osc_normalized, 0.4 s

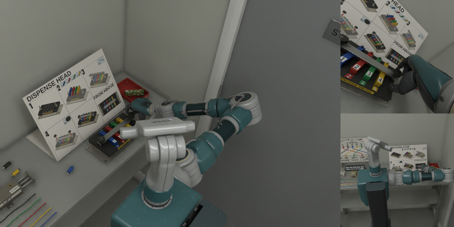R 459 -453 84, 35 -1 -94, 93 -7 35, 30, tips 15 15 125, 15 77 126, 7 43 74, -10 40 66, -22 39 59. Base. Camera -191 477 1331, 31 -61 -73, -82 -56 12

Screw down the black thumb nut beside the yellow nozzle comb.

[-0.191, -0.073, -0.002, 0.000, 0.000, 0.000, 0.38, 0.000, 0.000, 0.000, 0.000, -0.006, 0.001, 0.000, 0.000, 0.000, 0.000, 0.000, 0.000, 0.000, 0.000, 0.000, 0.000, 0.000, 0.001]
